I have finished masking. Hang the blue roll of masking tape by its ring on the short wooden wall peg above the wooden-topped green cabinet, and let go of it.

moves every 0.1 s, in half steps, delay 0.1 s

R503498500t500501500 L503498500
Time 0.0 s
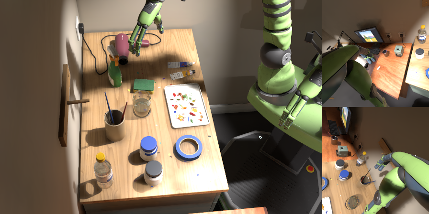C555 R494720476500600500438500422118t515472641i523610644m506610644e597664529 L601706398500600500562500578118t515527641i523390644m506390644e714660409

R510502496500498500500t500506502i500494500m500494500
R519510488500496500500t500511502i500488500m500488500
R534522478500486500500t500511504i500488500m500488500
R547534466500474500500t500512501i500488500m500488500
R557544456500462500500t500510500i500488500m500488500
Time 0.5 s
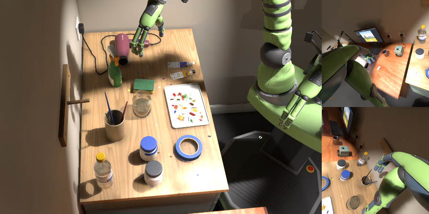C555 R497722474500600500440500420103t515482644i523600644m506600644e598664530 L601706398500600500562500578118t515527641i523390644m506390644e714660409

R562550452500456500500t500506498i500488500m500488500
R563552454500452500500t500505499i500488500m500488500
R563552454500452500500t500506501i500488500m500488500
R562554455500452500500i500488500m500488500
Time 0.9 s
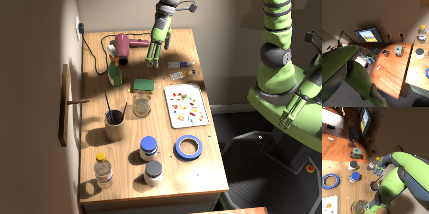C555 R506730467500600500460500408080t515490645i523585644m506586644e598665531 L601706398500600500562500578118t515527641i523390644m506390644e714660409

R562554455500452500500t500508499i500494500m500490500
R562556455499452499500t500506500i500495500m500495500
R562556455499452499500t500510501i500497500m500497500
R560558456499452499500t500512502i500497500
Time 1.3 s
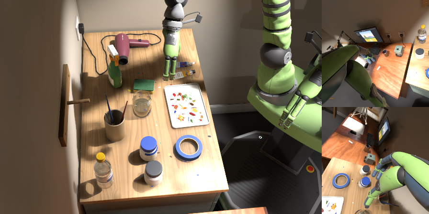C555 R516739459500600501487501401060t515498645i523575644m506573644e597665530 L601706398500600500562500578118t515527641i523390644m506390644e714660409

R557560456500452500500t500503501i500496500m500497500
R556562457500452500500t500510502i499491498m500495499
R556562457500450500500t499500500i500499500m500500499
R556562460500450500500t500507500i500498499m500499499
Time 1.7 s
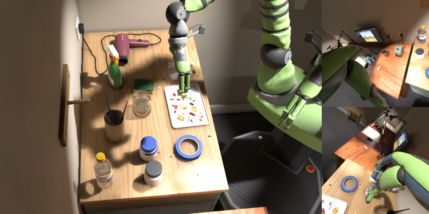C555 R525750452500600501515501401047t515507647i523569644m506570644e593665526 L601706398500600500562500578118t515527641i523390644m506390644e714660409

R554566462500452500500t500499499i501505501m500503501
R553566463499452499500
R550568463499452499500
R549570464500452500500
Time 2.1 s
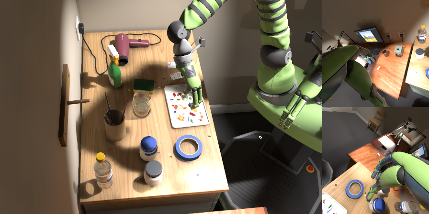C555 R533761445500600500542501409044t515511646i523570644m506571644e587666519 L601706398500600500562500578118t515527641i523390644m506390644e714660409

R547572466500452500500
R547574468500452500500
R544576468500452500500
R541578471500452500500
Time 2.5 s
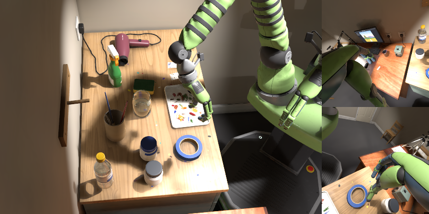C555 R541773439500600500565500424046t515510646i523571644m506571644e580667510 L601706398500600500562500578118t515527641i523390644m506390644e714660409

R538580474500450500500
R535582476500450500500
R532584479500452500500
R528586480500452500500
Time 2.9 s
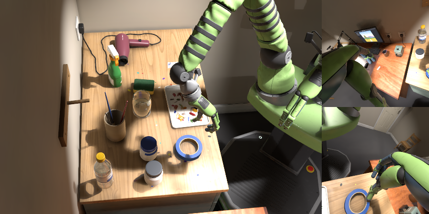C555 R547787434500600501584500446046t515510646i523571644m506571644e572671499 L601706398500600500562500578118t515527641i523390644m506390644e714660409

R523586484500452500500
R519584488500454500500
R515582492500458500500
R512570495500468500500
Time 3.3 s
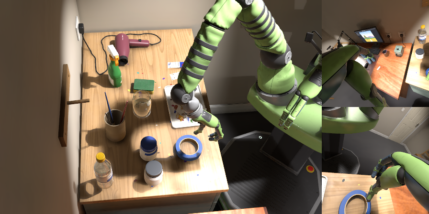C555 R551801431500600501596500471046t515510646i523571644m506571644e564678487 L601706398500600500562500578118t515527641i523390644m506390644e714660409

R509554498500480500500
R504534499
hold
hold
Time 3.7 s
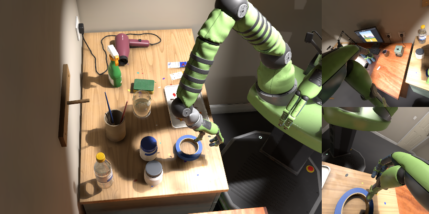C555 R552811431500600501599500485046t515510646i523571644m506571644e559683480 L601706398500600500562500578118t515527641i523390644m506390644e714660409

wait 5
R504496502
hold
hold
R503498500
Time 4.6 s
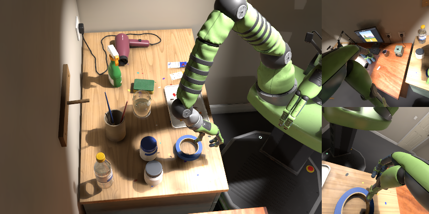C555 R552812431500600501599500485046t515510646i523571644m506571644e559683480 L601706398500600500562500578118t515527641i523390644m506390644e714660409

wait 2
R497506503
R493516507
R490534509e485518484
R491548508t500502500i500498500m500498500
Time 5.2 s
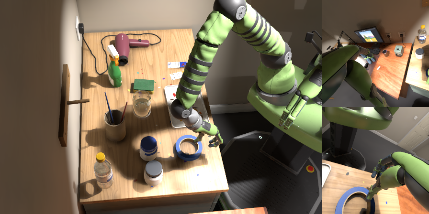C555 R551814431500600501599500485046t515510646i523571644m506571644e558684479 L601706398500600500562500578118t515527641i523390644m506390644e714660409

R494558505t500504501
R496562504t500502500m500498500
R498556504t500503501i500498500
R501546501t500509501i499494499m500497499
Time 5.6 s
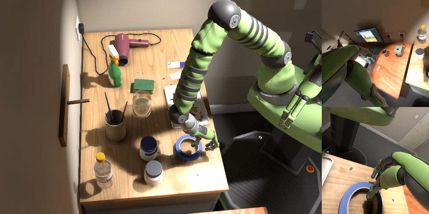C555 R550823432500600501599500485041t515513647i523569644m506569644e554689476 L601706398500600500562500578118t515527641i523390644m506390644e714660409

R504532502t500504500i500495500m500495500
R503520500t500502499i500495500m500495500
Rt500501499i500496500m500496500
Rt500504500i500496500m500495500
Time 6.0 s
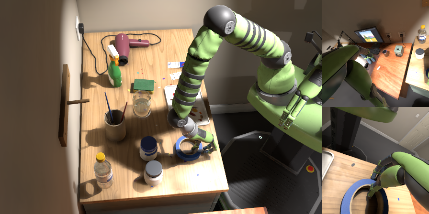C555 R550829432500600501599500485032t515518647i523564644m506565644e551693473 L601706398500600500562500578118t515527641i523390644m506390644e714660409

Rt500505500i500496500m500495500
Rt500505500i500496500m500495500
Rt500505500i500496500m500495500
Rt499500500i500496500m500495500
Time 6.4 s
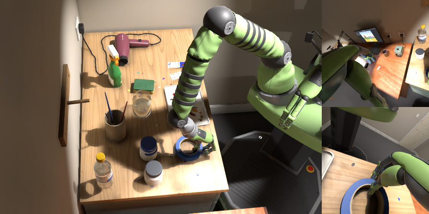C555 R550829432500600501599500485020t515523647i523558644m506559644e551694473 L601706398500600500562500578118t515527641i523390644m506390644e714660409

Rt500505500i499498499m500498499
Rt501517500i498492497m500496498
Rt502530498i498487494m500493496
Rt502531497i498484493m500491495
R501500501t502529497i497481492m500488495
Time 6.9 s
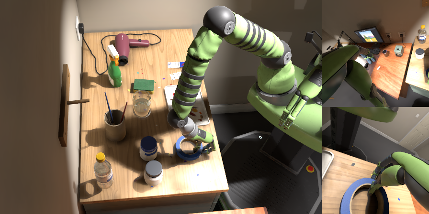C555 R550829432500600501599500485015t515527647i523557644m506558644e551694473 L601706398500600500562500578118t515527641i523390644m506390644e714660409

Rt502525497i497480491m499487494
Ri497479491m499486494
Rt502523497
R501494501
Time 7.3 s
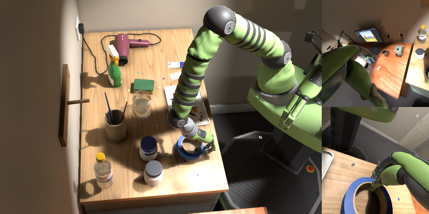C555 R550829432500600500599500485012t515531647i524557644m506559644e551694473 L601706398500600500562500578118t515527641i523390644m506390644e714660409

R501482501
R501460501500498503500
R503428500501496504500 L504498502
R501400499507492510500e556438520
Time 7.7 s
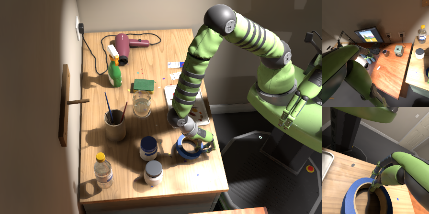C555 R550827432500600500599500485012t515531647i524557644m506558644e552692474 L601706398500600500562500578118t515527641i523390644m506390644e714660409

R499380499515486519500e574428516
R497370497521478527500t503525497
R493368498524474530500
R487368501527474532500
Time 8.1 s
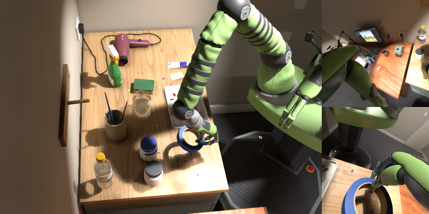C555 R549809432491599506599509493012t515531647i524557644m506558644e563681478 L601706398500600500562500578118t515527641i523390644m506390644e714660409

R480370502527474532500
R472372501528474534500
R464376502528472534500
R455382503528472534500
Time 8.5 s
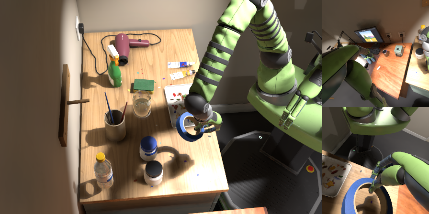C555 R545788433472594517596527511012t515531647i524556644m506558644e574673482 L601706398500600500562500578118t515527641i523390644m506390644e714660409

R444388507528472534500
R432396508527474532500
R422404509527474532500
R410416508527474532500t504525496e512500478
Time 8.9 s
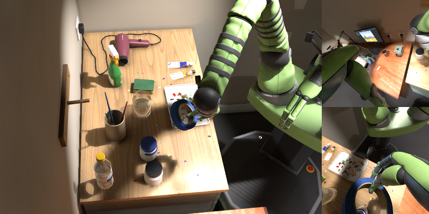C555 R535768434452584524586541531012t515531647i524556644m506558644e579670483 L601706398500600500562500578118t515527641i523390644m506390644e714660409

R402428508528472534500
R395440509528472534500
R389452509527472535500
R383464508527472535500
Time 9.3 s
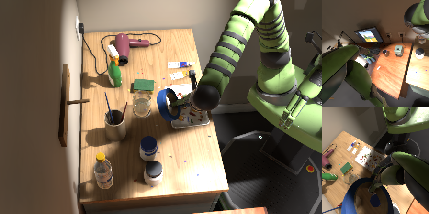C555 R518755435434570527572549550012t515530647i524557644m506558644e580670479 L601706398500600500562500578118t515527641i523390644m506390644e714660409

R379474507527472535500
R376482507527472532500
R374490506527472532500
R372496505525470534500
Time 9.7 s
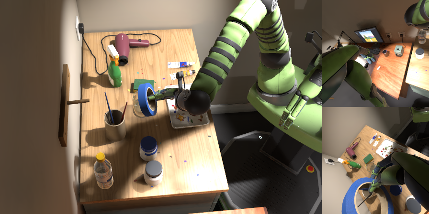C555 R497749436418551525553552567012t515530646i524557644m506558645e578673474 L601706398500600500562500578118t515527641i523390644m506390644e714660409

R372502505525470534500
R378506502524472532500t505525497
R385508501521478527500
R404508501515484519500
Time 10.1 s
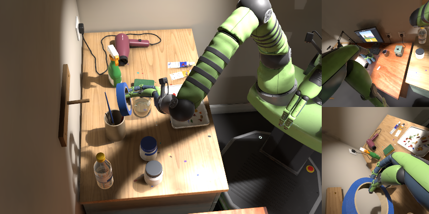C555 R475748437407532517531549581012t515530646i524557644m506558645e574678467 L601706398500600500562500578118t515527641i523390644m506390644e714660409

R428506501509490510500
R456506502
R479502503
hold
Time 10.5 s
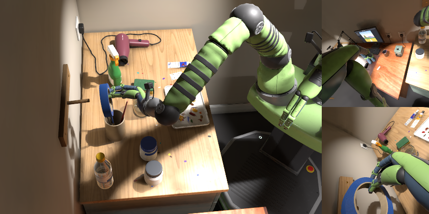C555 R461748436404523512522545587012t516530647i525557644m506558644e569683463 L601706398500600500562500578118t515527641i523390644m506390644e714660409

R499498501
hold
hold
R493500498
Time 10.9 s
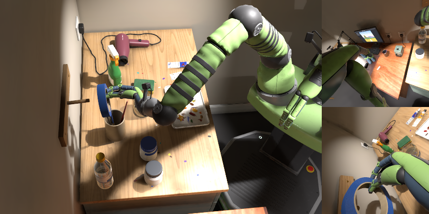C555 R459749436403523512521545587012t516530647i525557644m506558644e569683462 L601706398500600500562500578118t515527641i523390644m506390644e714660409

R480502499499502501500
R459506497501504501500
R444510494501508501500
R432512494i495479490
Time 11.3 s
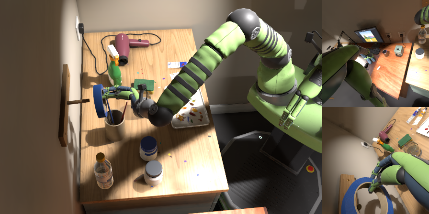C555 R456749436403523513522545587012t516530647i525557644m506558644e567686461 L601706398500600500562500578118t515527641i523390644m506390644e714660409

R428514492501506501500
R432514494
R438518494
R451518496
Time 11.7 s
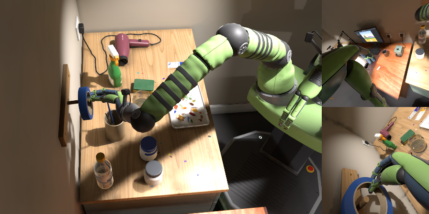C555 R443752435404522517525544586012t516530647i523557644m506558644e560695455 L601706398500600500562500578118t515527641i523390644m506390644e714660409

R465520497
R480518499
R492514500t503519498i497484493m500490495
R499508501t501506500i499494498m500497499
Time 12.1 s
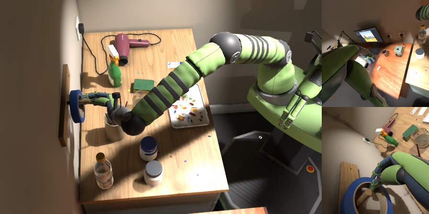C555 R437756434404522517525544586012t516530647i523557644m506558644e555702453 L601706398500600500562500578118t515527641i523390644m506390644e714660409

R501504501t500499500i500501500m500501500
Rt500499500i500501500m500501500
Rt500498500i500502499m500501499
Rt500498500i500502499m500502499
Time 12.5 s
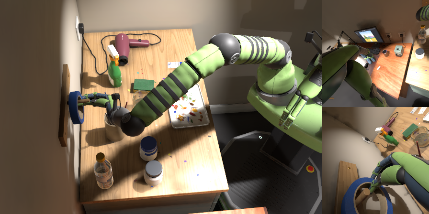C555 R436757434404522517525544586016t515528646i523559645m506560645e555703452 L601706398500600500562500578118t515527641i523390644m506390644e714660409

Rt500493500i500505499m500505499
Rt500486500i500509500m500509499
Rt500488500i500506500m500506500
R506498500t500493500i500502500m500502500
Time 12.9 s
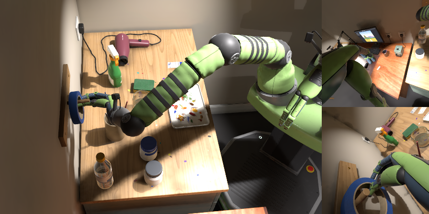C555 R436757434404522517525544586033t515518647i523566644m506566644e555703452 L601706398500600500562500578118t515527641i523390644m506390644e714660409

R513496502t500499500
R524494503
R545492505
R568488506
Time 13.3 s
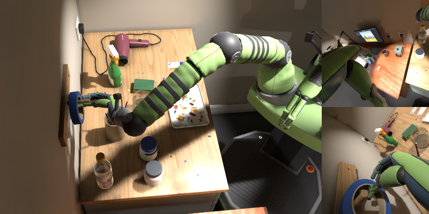C555 R438757434404522517525544586037t515515647i523566644m506567644e556702453 L601706398500600500562500578118t515527641i523390644m506390644e714660409

R594484509
R614480513
R627476515
R630476515
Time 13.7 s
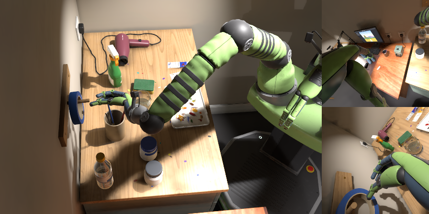C555 R453755436404522516525544586037t515515647i523566644m506567644e563692456 L601706398500600500562500578118t515527641i523390644m506390644e714660409

R623474513
R608476513
R583480508
R558486507
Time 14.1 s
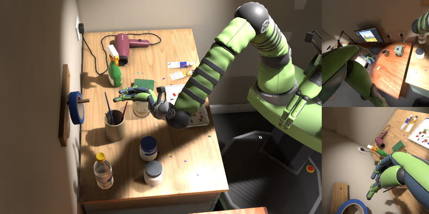C555 R473751438404522516524544586037t515515647i523566644m506567644e573681462 L601706398500600500562500578118t515527641i523390644m506390644e714660409

R532492503
hold
hold
hold
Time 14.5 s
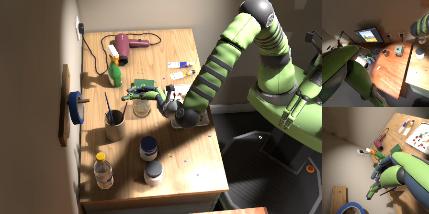C555 R478750438404522517525544586037t515515647i523566644m506567644e576678465 L601706398500600500562500578118t515527641i523390644m506390644e714660409

hold
hold
hold
hold
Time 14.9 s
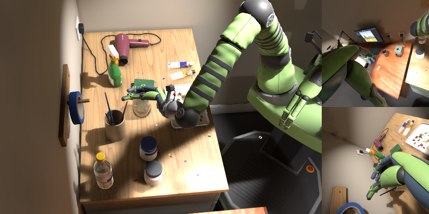C555 R478750438404522517525544586037t515515647i523566644m506567644e576678465 L601706398500600500562500578118t515527641i523390644m506390644e714660409

hold
hold
hold
hold
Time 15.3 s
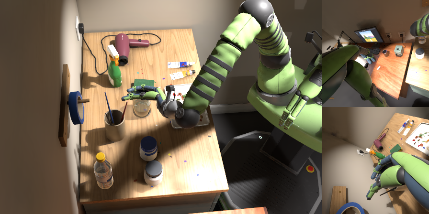C555 R478750438404522517525544586037t515515647i523566644m506567644e576678465 L601706398500600500562500578118t515527641i523390644m506390644e714660409

done
